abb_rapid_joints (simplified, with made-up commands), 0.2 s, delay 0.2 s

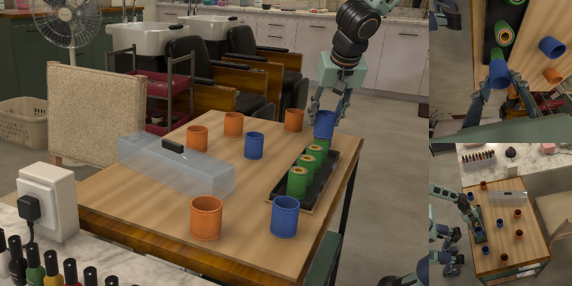R joints 41 12 42 137 -60 38 113, 401 -124 131, 20 -41 -89, 90 45 -1, 48. Torso joints 305. Base. Camera 231 885 443, 40 -84 -37, -90 -44 4
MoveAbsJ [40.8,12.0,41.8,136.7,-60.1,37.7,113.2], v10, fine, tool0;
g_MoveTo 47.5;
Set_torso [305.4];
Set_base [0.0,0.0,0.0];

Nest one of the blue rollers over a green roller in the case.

MoveAbsJ [39.4,13.9,40.8,136.9,-63.3,37.7,116.7], v40, fine, tool0;
g_MoveTo 38.3;
